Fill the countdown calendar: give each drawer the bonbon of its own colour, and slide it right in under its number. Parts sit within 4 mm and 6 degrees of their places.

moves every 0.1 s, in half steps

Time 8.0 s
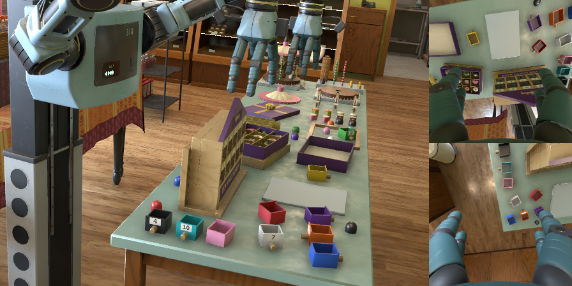C519 R522549502500600500539500592112t519434631i519566631m481566631r481434631e446508494 L561556596500600500461500408112t519566631i519434631m481434631r481566631e515514656

R496500501 L496498501
Le508512497
Le516530499
R498498500 L498500500e522546498
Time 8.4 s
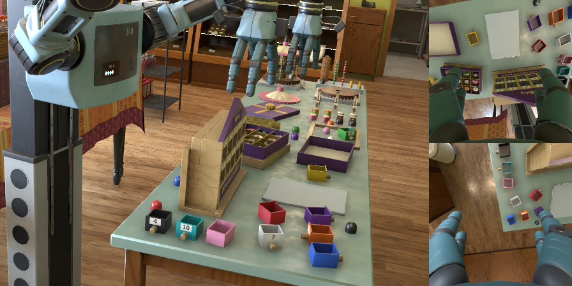C519 R522549502500600500539500592112t519434631i519566631m481566631r481434631e446508494 L561556596500600500461500408112t519566631i519434631m481434631r481566631e516516656

Le526554496
Le523556494
Lt500498500i500502500m500502500r500497500e523554490
L487502496500498500500t500488500i500512500m500512500r500488500
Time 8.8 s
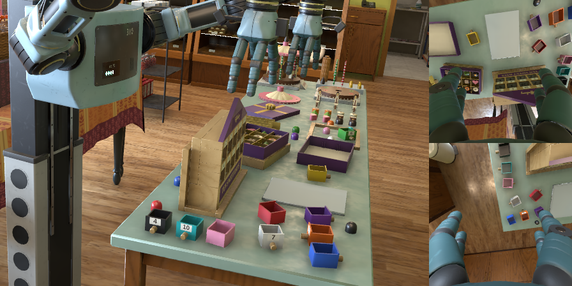C519 R522549502500600500539500592112t519434631i519566631m481566631r481434631e446508495 L561556596500600500461500408112t519565631i519435631m481435631r481565631e520525656

L471502486500494500500t500488500i500512500m500512500r500488500
L444506469500486500500t500489500i500511500m500511500r500489500e494486501
L413510449500478500500t500489500i500511500m500511500r500489500e491474495
L388516433500468502500t500489500i500511500m500511500r500489500e494476487
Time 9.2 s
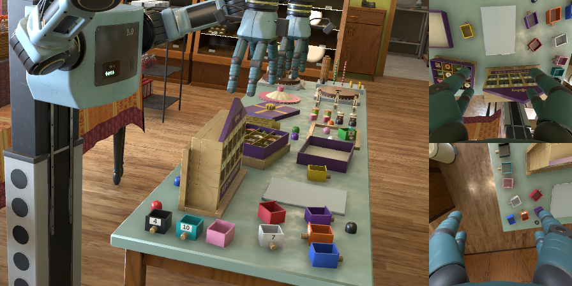C519 R522549502500600500539500592112t519434631i519566631m481566631r481434631e446508495 L551558589500600500470500405084t519549631i519449631m481449631r481551631e520525656

L372518424501460504500t500489500i500511500m500511500r500489500e498484474
L366518421501454504500t500489500i500511500m500511500r500489500e500486462
L364520421499450504500t500489500i500511500m500511500r500489500e499484454
L364520421499446504500t500489500i500511500m500511500r500489500
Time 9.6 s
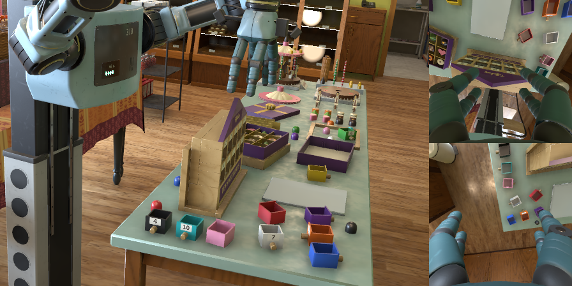C519 R522549502500600500539500592112t519434631i519566631m481566631r481434631e447508495 L528561575499600500497500400058t519536631i519462632m481462632r481538631e519522651

L364520421499444504500t500489500i500511500m500511500r500489500
L364518421499440504500t500495500i500510500m500510500r500490500
L364518421497440505500t500496500i500505500m500505500r500495500
L364522421497438505500t500497499i500503499m500503499r500497499
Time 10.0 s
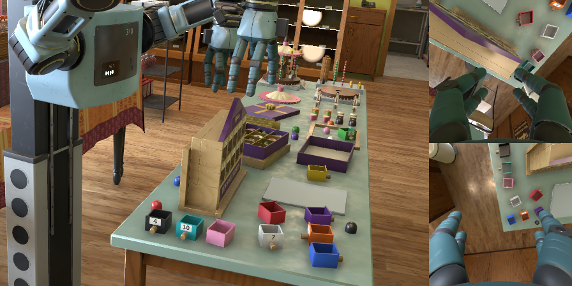C519 R522549502500600500539500592112t519434631i519566631m481566631r481434631e447508495 L505565561498600499533500405041t519528631i519471632m481471632r481529632e517518639

L366526422497438505500t500493498i500507498m500507498r500493498
L370538426497438505500t500499500i500502500m500502500r500498500
L377554429497438505500i500501500
L393580438497440505500
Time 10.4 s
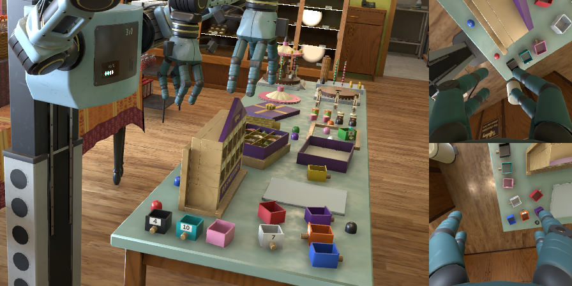C519 R522549502500600500539500592112t519434631i519566631m481566631r481434631e447508495 L483572548497600497565500424036t519526631i519474631m481474631r481526631e512515623

L408606448497442505500r500501500
L433628464494444503500
L458642478494446503500
L476650490494450503500
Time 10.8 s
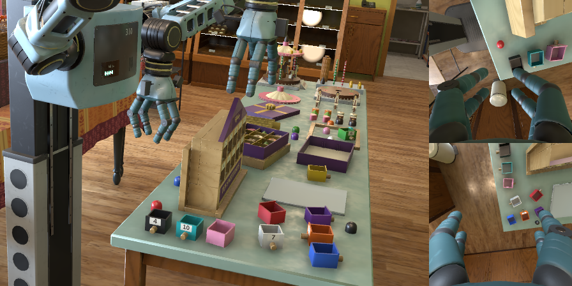C519 R522549502500600500539500592112t519434631i519566631m481566631r481434631e447508495 L472595541497600494586500450036t519526631i519474631m481473631r481526631e507519611

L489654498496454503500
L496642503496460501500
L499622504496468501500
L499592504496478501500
